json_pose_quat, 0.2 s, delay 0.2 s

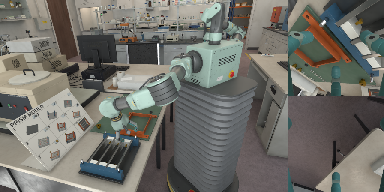R 283 -300 373, 0 0 -100, 72 70 0, 142, tips 0 -82 147, 71 41 147, -71 41 147. L 103 558 106, 21 -37 -91, -45 79 -42, 82, tips 0 51 147, 42 -24 147, -42 -24 147. Base. Camera -598 861 692, 76 -47 -44, -55 -84 -6
{"right": {"position": [0.283, -0.300, 0.373], "rotation": [0.000, -0.389, -0.921, 0.000], "gripper": 0.142, "thumb": [0.000, -0.082, 0.147], "index": [0.071, 0.041, 0.147], "middle": [-0.071, 0.041, 0.147]}, "left": {"position": [0.103, 0.558, 0.106], "rotation": [0.056, -0.249, 0.944, -0.210], "gripper": 0.082, "thumb": [0.000, 0.051, 0.147], "index": [0.042, -0.024, 0.147], "middle": [-0.042, -0.024, 0.147]}, "base": [0.000, 0.000, 0.000]}

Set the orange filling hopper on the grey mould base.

{"right": {"position": [0.285, -0.299, 0.373], "rotation": [0.001, -0.389, -0.921, 0.000]}, "left": {"position": [0.135, 0.533, 0.105], "rotation": [-0.029, 0.171, 0.969, -0.174], "gripper": 0.125, "thumb": [0.000, 0.071, 0.147], "index": [0.060, -0.035, 0.147], "middle": [-0.062, -0.036, 0.146]}}
